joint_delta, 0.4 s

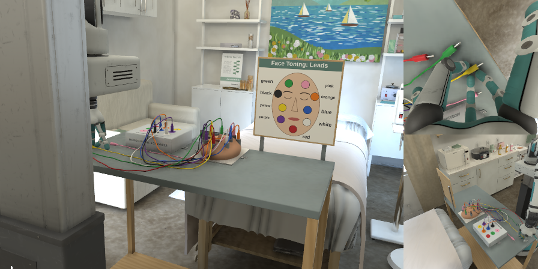R joints -40 64 90 0 26 42, 485 352 16, 0 0 -100, 100 -4 0, 21, tips 0 -18 147, 112 -36 129, 11 15 147, -11 15 146, -113 -37 129. Torso joints 877. Base. Camera -589 -612 430, 88 40 -25, 41 -91 3

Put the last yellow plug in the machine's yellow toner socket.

R500505498501496499493t500504500i500500500m497496500r503496500l500500500 B500500500
